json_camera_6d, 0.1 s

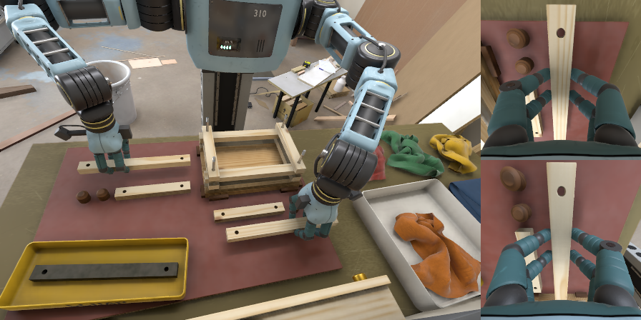R -314 9 585, -12 64 76, -22 -76 61, 20, tips 18 -18 131, 19 19 131, -19 18 131, -19 -18 131. L 148 150 539, -12 65 75, 20 76 -62, 20, tips 19 18 131, 19 -19 131, -19 -19 131, -19 18 131. Base. Camera 551, 12 -64 -76
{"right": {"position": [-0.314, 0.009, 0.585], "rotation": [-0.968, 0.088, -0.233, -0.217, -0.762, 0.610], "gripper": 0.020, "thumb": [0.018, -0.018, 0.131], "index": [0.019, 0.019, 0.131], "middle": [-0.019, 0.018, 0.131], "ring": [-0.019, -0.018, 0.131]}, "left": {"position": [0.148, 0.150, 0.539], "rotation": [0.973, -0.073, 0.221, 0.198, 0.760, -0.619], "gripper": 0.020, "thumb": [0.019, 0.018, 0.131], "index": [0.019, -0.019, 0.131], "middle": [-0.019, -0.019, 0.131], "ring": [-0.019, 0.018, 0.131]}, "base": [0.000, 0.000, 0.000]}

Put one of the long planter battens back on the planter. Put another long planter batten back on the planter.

{"right": {"position": [-0.297, -0.025, 0.551], "rotation": [-0.968, 0.089, -0.233, -0.216, -0.764, 0.608], "gripper": 0.006, "thumb": [0.018, -0.005, 0.125], "index": [0.019, -0.003, 0.122], "middle": [-0.019, -0.002, 0.122], "ring": [-0.019, 0.002, 0.123]}, "left": {"position": [0.142, 0.098, 0.516], "rotation": [0.973, -0.072, 0.221, 0.196, 0.762, -0.617], "gripper": 0.006, "thumb": [0.019, 0.005, 0.125], "index": [0.019, 0.003, 0.121], "middle": [-0.019, 0.002, 0.122], "ring": [-0.019, -0.003, 0.122]}, "base": [0.000, 0.000, 0.000]}
